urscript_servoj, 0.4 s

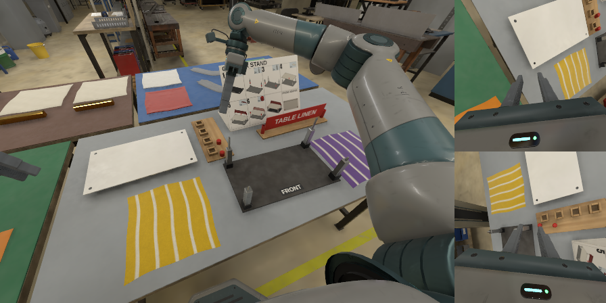R joints 100 35 -91 74 -57 97 -29, 641 -178 223, -29 34 -90, 89 -24 -38, 41. L joints 75 67 -59 95 -75 93 17, 583 408 166, 5 -40 -92, -23 -90 38, 40. Torso joints 648. Base. Camera 132 -24 554, 66 -22 -72, -31 -95 0
servoj([1.7527, 0.6050, -1.5814, 1.2971, -0.9876, 1.6895, -0.5065]) # right
rq_move(174) # right
servoj([1.3072, 1.1666, -1.0328, 1.6599, -1.3077, 1.6303, 0.2958]) # left
rq_move(174) # left
set_torso([0.648])
set_base([0.000, 0.000, 0.0000])

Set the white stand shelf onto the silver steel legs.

servoj([1.6934, 0.5828, -1.6265, 1.2840, -0.9786, 1.4569, -0.0168]) # right
servoj([1.2893, 1.0634, -1.0473, 1.4703, -1.3085, 1.6030, 0.3524]) # left
set_base([0.000, 0.000, 0.0002])
